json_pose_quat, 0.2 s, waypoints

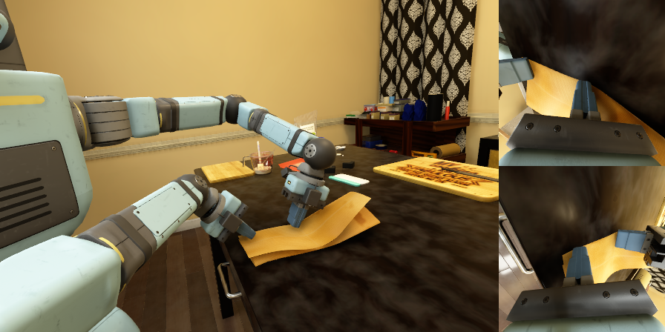R 364 367 16, 40 55 -73, 43 59 68, 0. L 454 448 18, -32 -27 -91, 70 58 -42, 0. Camera 645 -96 310, -47 85 -24, 88 46 -10
{"right": {"position": [0.364, 0.367, 0.016], "rotation": [0.115, 0.288, 0.885, 0.346], "gripper": 0.000}, "left": {"position": [0.454, 0.448, 0.018], "rotation": [0.090, -0.415, -0.884, 0.197], "gripper": 0.000}}

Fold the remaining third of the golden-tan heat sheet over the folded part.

{"right": {"position": [0.365, 0.368, 0.007], "rotation": [0.112, 0.289, 0.888, 0.340]}, "left": {"position": [0.482, 0.473, 0.016], "rotation": [0.090, -0.415, -0.884, 0.196]}}
